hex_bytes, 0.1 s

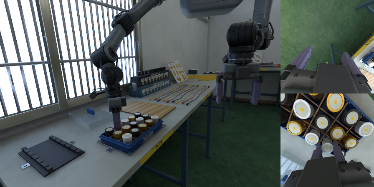R -115 275 611, 0 100 0, 16 0 -99, 34. L 313 162 497, 0 100 0, -96 0 27, 94. Base. Camera 332, -1 24 97, 100 6 0

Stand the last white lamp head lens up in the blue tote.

801801822800800800799800800800800800800000800800800
